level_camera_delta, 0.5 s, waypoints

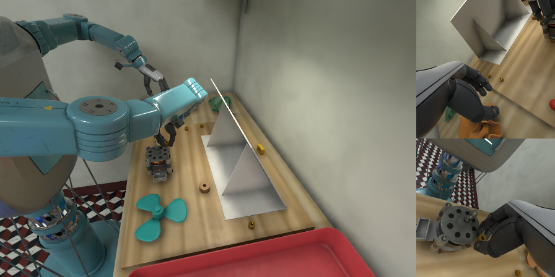R -145 433 561, 0 100 0, -92 0 39, 12, tips 15 30 125, 24 57 126, 7 57 126. L -224 379 828, 0 100 0, -98 0 20, 32, tips 15 -23 124, 24 -71 125, 6 -70 125. Base. Camera 547, 0 60 80, 100 -1 0

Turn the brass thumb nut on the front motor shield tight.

R502501500500559500488t501515496i499494497m499494497 L500500500500500500501i500500500m500499500 B500500500
